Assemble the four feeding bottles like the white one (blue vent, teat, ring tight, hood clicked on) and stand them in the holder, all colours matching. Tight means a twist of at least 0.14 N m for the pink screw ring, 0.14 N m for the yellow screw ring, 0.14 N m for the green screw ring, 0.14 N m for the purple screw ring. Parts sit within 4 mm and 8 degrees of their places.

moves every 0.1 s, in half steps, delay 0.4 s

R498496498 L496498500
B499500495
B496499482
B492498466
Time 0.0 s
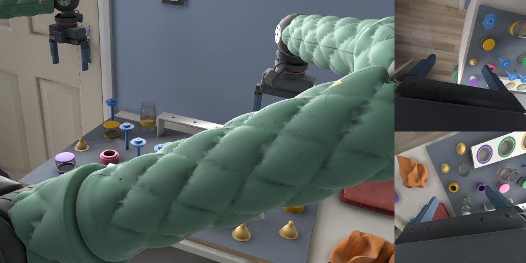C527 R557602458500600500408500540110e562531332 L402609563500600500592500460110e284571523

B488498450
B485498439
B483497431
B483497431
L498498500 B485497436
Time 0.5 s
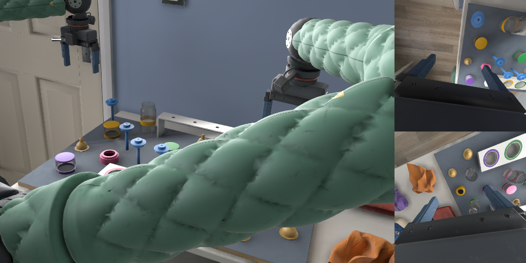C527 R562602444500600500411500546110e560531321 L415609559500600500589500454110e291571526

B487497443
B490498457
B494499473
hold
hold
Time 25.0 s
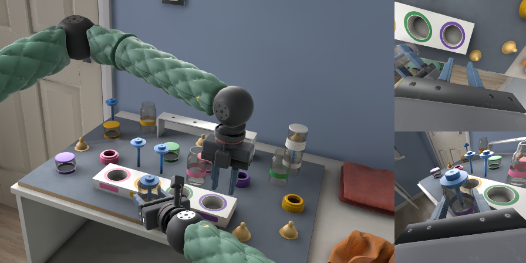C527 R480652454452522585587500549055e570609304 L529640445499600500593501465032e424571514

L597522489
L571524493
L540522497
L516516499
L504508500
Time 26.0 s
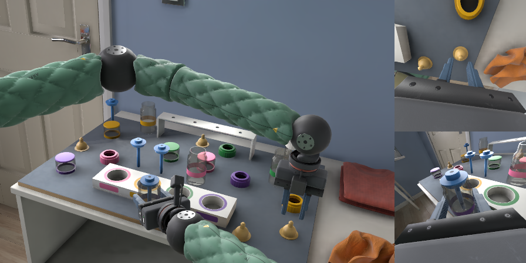C527 R480652454452522585587500549055e570609304 L569652441500600500593500465032e453582490

L498528500
L498534500
L498528502
L498518500
L498508500
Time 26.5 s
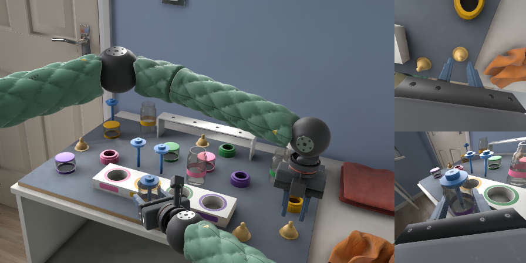C527 R480652454452522585587500549055e570609304 L569654441500600500593500464032e453583490

hold
hold
L496496500500500500477
hold
hold
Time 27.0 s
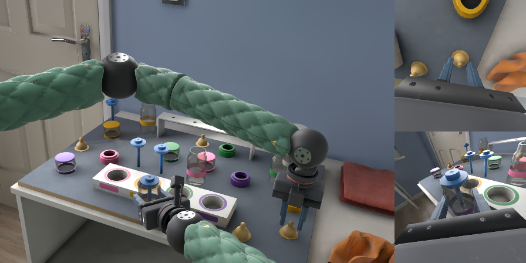C527 R480652454452522585587500549055e570609304 L570660441500600500593500465032e454587490

hold
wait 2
L488482501500500500497
L474466502
L443454506
L415452510
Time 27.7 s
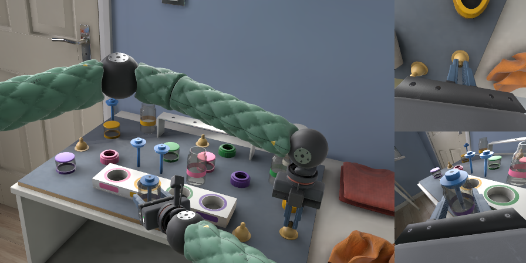C527 R480652454452522585587500549055e570609304 L570660441500600500593500464011e454587490

L399450515e438466558
L397450513
L397452511
L397454511
L395452513
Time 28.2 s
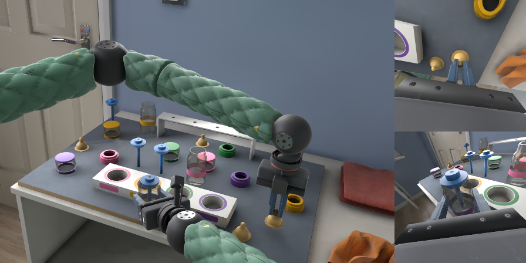C527 R480652454452522585587500549055e570609304 L557651442500600500593500464010e446581497

L397452513
L397452513
L395452513e427476539
L393454513e423476537
L393456513e421480535
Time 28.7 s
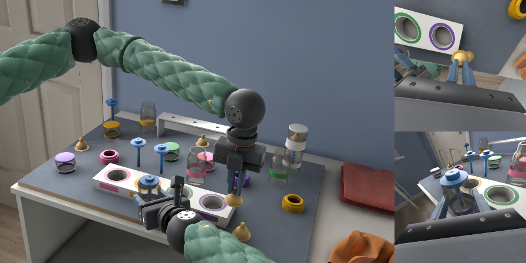C527 R480652454452522585587500549055e570609304 L531639445501600500593500464010e426571512

L395460513e422486533
L395464513
L397468511
L407476510
L435490508
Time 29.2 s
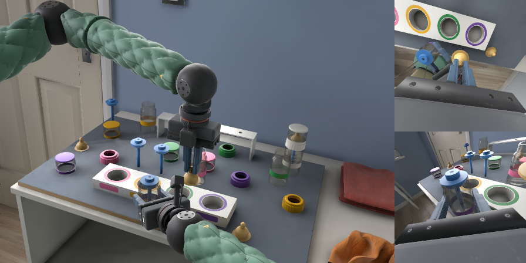C527 R480652454452522585587500549055e570609304 L504628448501600500593499464010e405564522

L460504505
L482510501
R498498500 L492506501
L496502500
hold
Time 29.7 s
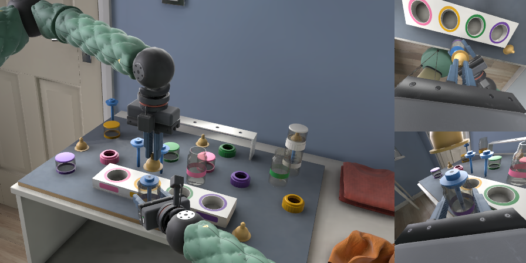C527 R480652454452522585587500549055e570609303 L483623450500600500593500464010e385561529

L498498500
hold
hold
hold
L496512500e504508502
L496526500e508514503
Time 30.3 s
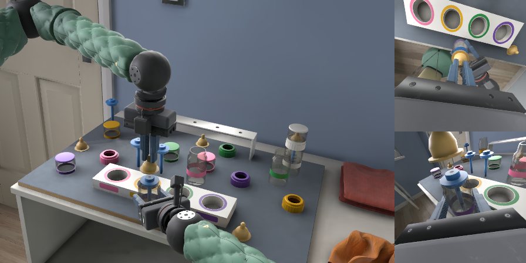C527 R480652454452522585587500549055e570609303 L481625450500600500593500465010e384562529

L498532500
L498528500
L498518500
L498508500500500500521
hold
L496498500
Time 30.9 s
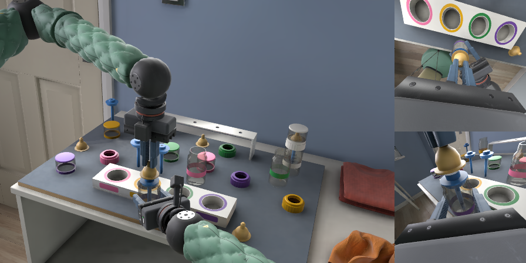C527 R480652454452522585587500549055e570609303 L481629450500600500593500465010e384564530

hold
hold
hold
L500478502500498498500
L508462507500496498500
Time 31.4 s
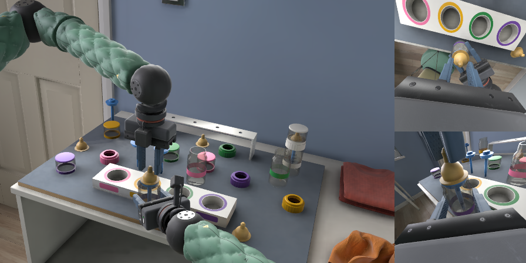C527 R480652454452522585587500549055e570609303 L481632450500600500593500465031e385565530

L536464527500486500500e515488491
L567482547500476500540e531496488
L586500560500468500540e541508489
L588516562500468500538e547522491
L588526564500466500500e551526490
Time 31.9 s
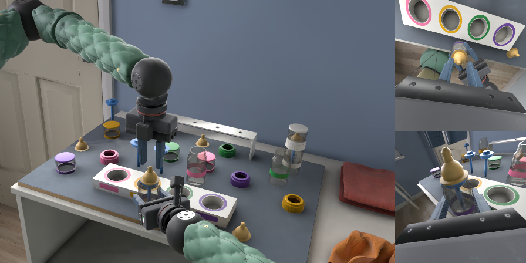C527 R480652454452522585587500549055e570609303 L482629451501600500594500466031e384564530

L588528562500468498500e553526488
L586526562502468498500e557524484
L588528562502466498500e561528482
L586532562502466498500e562530480
L586536562500468498500e564534478
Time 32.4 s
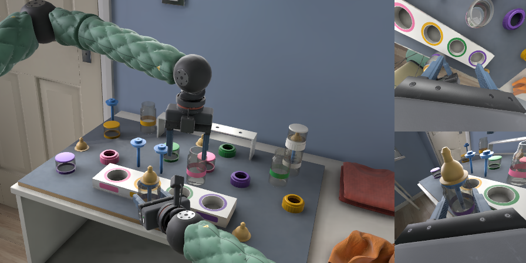C527 R480652454452522585587500549055e570609303 L503630466499600500600501491075e393565527

L582542558500470498500
L580552556500470498500
L569556547502476498500
L555556540502480498500
L534550526502486498500
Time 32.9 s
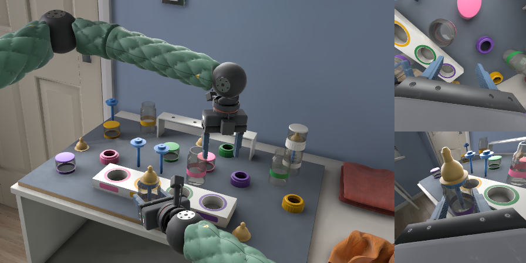C527 R480652454452522585587500549055e570609304 L526638482499600500598501520075e407570523

L515540513500492498500
L504524504
L500510500
L498504498
hold
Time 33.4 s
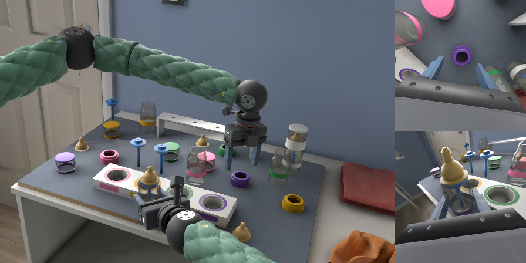C527 R480652454452522585587500549055e570609304 L543653494500600500591500541075e419579518

hold
hold
L498514500
L498530498
L498540498
L498534500e521522491
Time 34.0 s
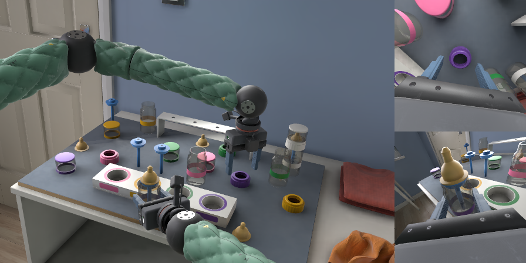C527 R480652454452522585587500549055e570609304 L543656494500600500591500541075e420581518

L498522500e519516491
L498510500e515516493
L498502500500500500500
hold
hold
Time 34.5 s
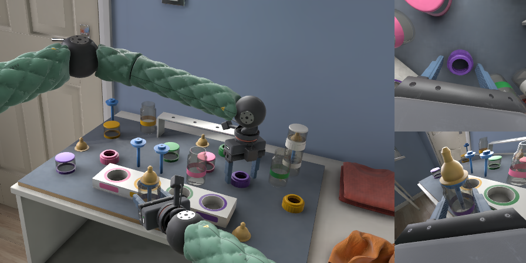C527 R480652454452522585587500549055e570609304 L544665494500600500591500541075e421585518

L496496498500500500477
hold
hold
hold
hold
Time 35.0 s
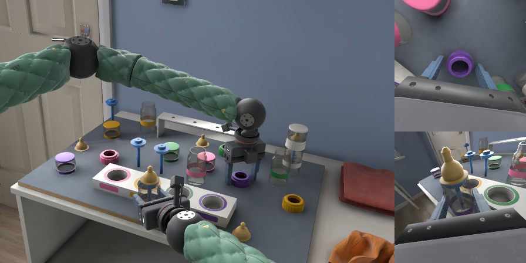C527 R480652454452522585587500549055e570609304 L544666494500600500591500541075e421585518

L498498500500500500494
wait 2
L492482497500496500500
L485464491500488500500
L467442480500470498500
L448430466500452500500
L435422459500440500500
L431422455500438500500
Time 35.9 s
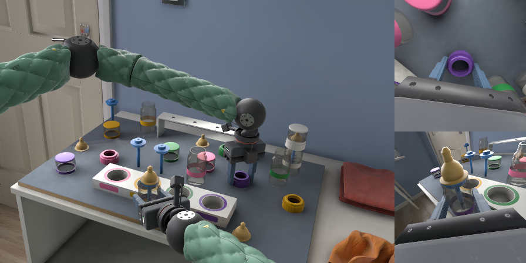C527 R480652454452522585587500549055e570609304 L544665494500600500591500542057e421585518

L429422453500434500500e461446507
L429424451498432502500e464444503
L423432449498428502500
L418444446500424502500
L412456444500420500500
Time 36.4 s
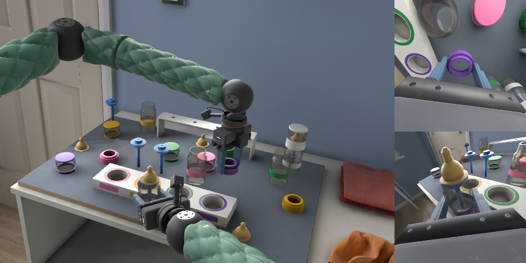C527 R480652454452522585587500549055e570609304 L531648486501600501566499575057e411573522

L414464442498418500500e458454501
L412468440498416500500e458450497
L410468440500416502500
L414470444500420502500
L422474446498424502500
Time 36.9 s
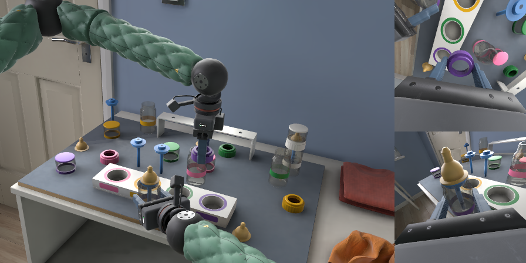C527 R480652454452522585587500549055e570609303 L511633472500600501506499600057e397557523

L431482453498434500500e473462490
L444490464500450500500
L462500475500466502500
L477510484500480502500
L490512493500490500500
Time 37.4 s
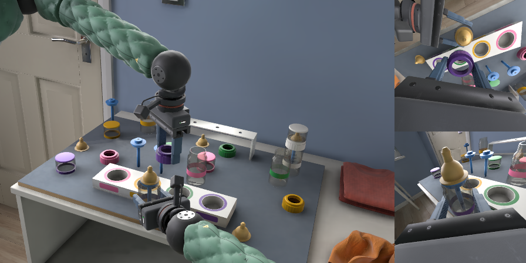C527 R480652454452522585587500549055e570609303 L492626458500600500443500582057e385543522

L494508498
L496504500
hold
hold
hold
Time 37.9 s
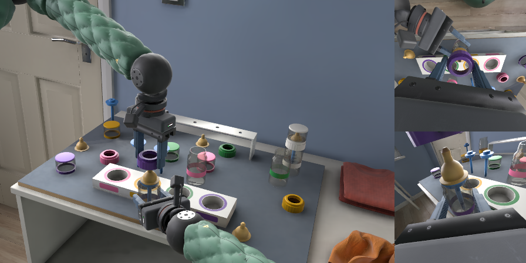C527 R480652454452522585587500549055e570609303 L482626450500600500418499558057e382538520

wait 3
L498518502
L500538502
L500548502
L500538500
L496524500
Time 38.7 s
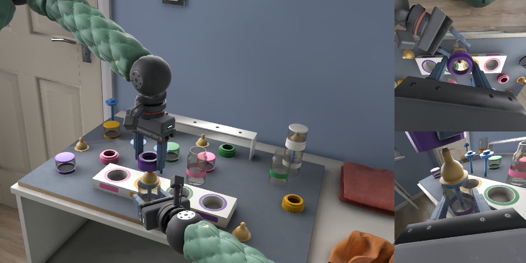C527 R480652454452522585587500549055e570609303 L481627450500600500418500558057e382538520

L496512500
L498504500
L498500500
hold
hold
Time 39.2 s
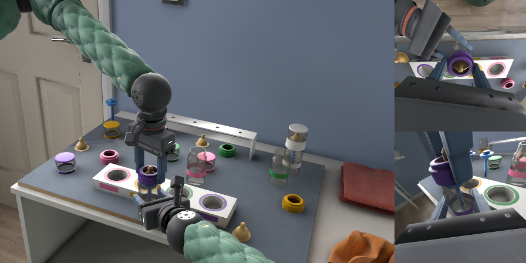C527 R480652454452522585587500549055e570609303 L482637451500600500418500558057e385543522

L498498500500480500500e506498496
L496500502500460500500
L496500500500452500500
L494500500500452500500
L494500498500452500500e507486492
L496500498500452500500
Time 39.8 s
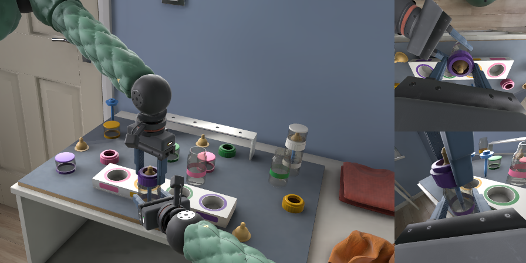C527 R480652454452522585587500549055e570609303 L482638451500600500416500554057e385543521

L498498498500454500500
L500500498500452500500
L500500500500452500500
L498498502500452500500
L496498502500452498500e505486488
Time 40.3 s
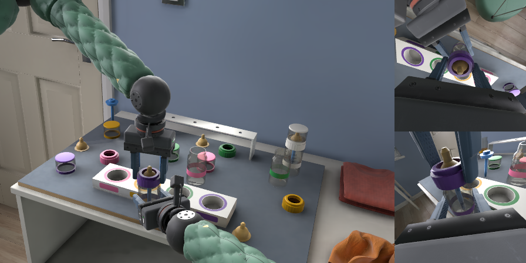C527 R480652454452522585587500549055e570609303 L481639451500600500401500517057e385538519

L496500500500456498500
L496502498500472500500
L496502500
L498504502500498500500
L498502500500504500500
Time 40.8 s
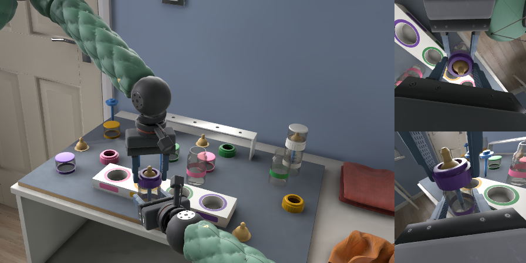C527 R480652454452522585587500549055e570609304 L481639451500600500405500470057e386534516

L498500500500530500500
L498500500500560500500
L498500500498590500500e504544524
L498500500498608500500
L498500498500618500500
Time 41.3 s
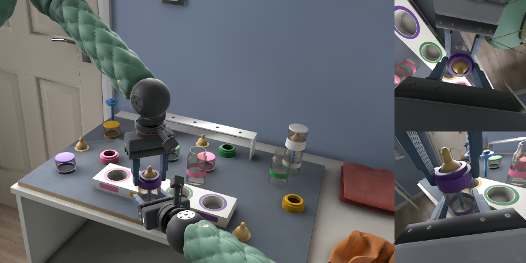C527 R480652454452522585587500549055e570609304 L481640451500600500409500458057e386532515

L498500498500620500500e506552524
L498500498500620500500
L498500498498620500500e507548521
L498500498498620500500
L498500498500618500500e507544517
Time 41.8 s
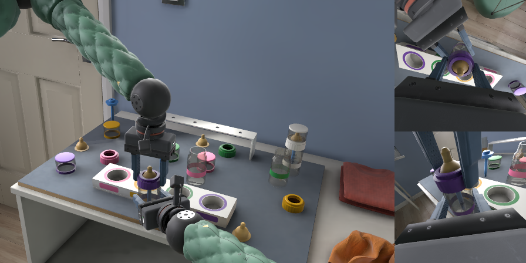C527 R480652454452522585587500549055e570609303 L481640451500600500403500525057e386541520

L496500498500618500500
L496500498500616500500e505542514
L496500498498614500500
L496500498498614500500e505538512
L496500500500616500500
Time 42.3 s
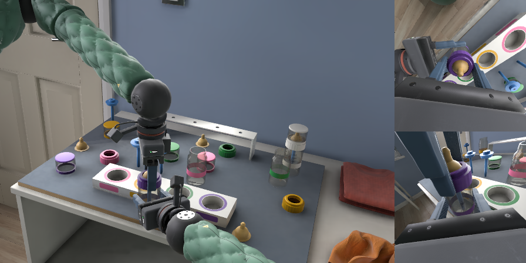C527 R480652454452522585587500549055e570609303 L482640450500600500487500599057e386551525

L496500500500616500500e505536510
L496500500500612500500
L496500500500616500500e503534508
L496500500500614500500
L496500500500616500500e503532508
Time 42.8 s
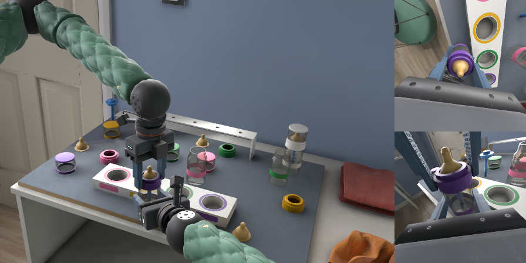C527 R480652454452522585587500549055e570609303 L482641450500600500579500562057e386560528

L496500500500612500500
L496500500500614500500e504528506
L496500500500614500500
L496500502500614500500e502528506
L498500502500612500500
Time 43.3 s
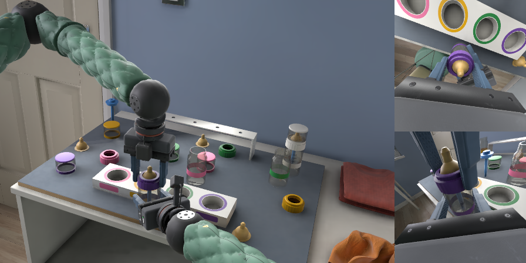C527 R480652454452522585587500549055e570609304 L481641450500600500594500466057e386567530

L498500502500616500500
L498500500500604500500e504524504
L498500500500586500500
L498500500500558500500
L498500500500530500500
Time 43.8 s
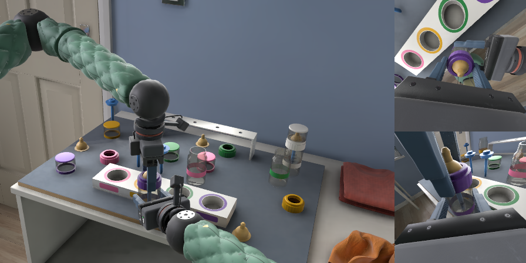C527 R480652454452522585587500549055e570609304 L481641450500600500519500402057e386573532

L498500500500510500500
hold
hold
R498498500500500500490 L498500500500500500511
hold
